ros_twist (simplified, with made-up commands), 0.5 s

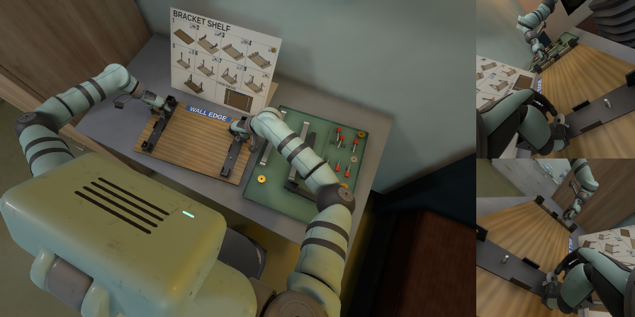R 489 106 43, -5 4 -100, 13 99 3, 9, tips 14 23 91, 15 53 92, 5 36 55. L 448 418 44, -9 -6 -99, -38 92 -2, 10, tips 14 -23 91, 15 -53 92, 5 -38 54. Base. Camera 149 -118 833, 31 22 -92, 46 -89 -5

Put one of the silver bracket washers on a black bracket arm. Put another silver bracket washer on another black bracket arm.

right_twist: {linear: {x: 0.000, y: 0.001, z: -0.003}, angular: {x: 0.00, y: 0.00, z: 0.00}}
right_gripper: {position: 0.000}
right_thumb: {thumb_x: 0.000, thumb_y: 0.000, thumb_z: 0.000}
right_index: {index_x: 0.000, index_y: 0.000, index_z: 0.000}
right_middle: {middle_x: 0.000, middle_y: 0.000, middle_z: 0.000}
left_twist: {linear: {x: -0.001, y: 0.000, z: -0.004}, angular: {x: 0.00, y: 0.00, z: 0.00}}
left_gripper: {position: 0.000}
left_thumb: {thumb_x: 0.000, thumb_y: 0.000, thumb_z: 0.000}
left_index: {index_x: 0.000, index_y: 0.000, index_z: 0.000}
left_middle: {middle_x: 0.000, middle_y: 0.000, middle_z: 0.000}
cmd_vel: {linear: {x: 0.000, y: 0.000}, angular: {z: 0.000}}
